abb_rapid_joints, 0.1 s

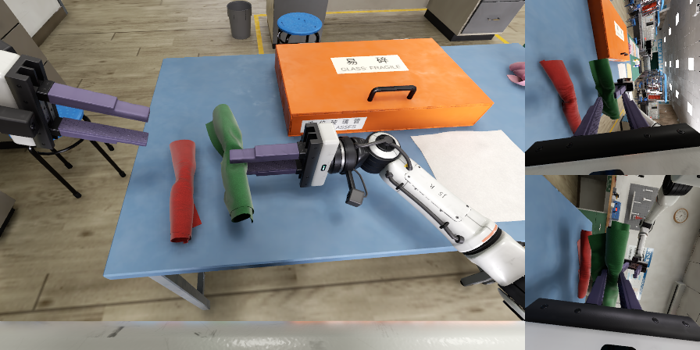R joints 28 31 -42 95 -53 56 -172, 412 45 115, -9 100 0, 0 0 100, 26. L joints 99 79 -107 105 -22 57 3, 431 195 186, 11 -92 -39, 3 -39 92, 46. Torso joints 303. Base. Head 0 55. Camera 142 0 461, 57 0 -82, 0 -100 0
T_ROB_R: MoveAbsJ [28.4,31.1,-42.3,95.5,-53.1,56.4,-172.0], vmax, fine, tool0;
T_ROB_R: g_MoveTo 25.6;
T_ROB_L: MoveAbsJ [98.6,79.1,-107.3,104.9,-22.1,56.9,3.2], vmax, fine, tool0;
T_ROB_L: g_MoveTo 46.2;
Set_torso [303.1];
Set_base [0.0,0.0,0.0];
Set_head [0.0,55.0];

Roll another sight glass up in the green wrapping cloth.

T_ROB_R: MoveAbsJ [28.4,31.1,-42.2,95.5,-53.0,56.4,-172.1], vmax, fine, tool0;
T_ROB_R: g_MoveTo 17.9;
T_ROB_L: MoveAbsJ [103.2,77.3,-106.9,109.4,-31.1,53.9,14.8], vmax, fine, tool0;
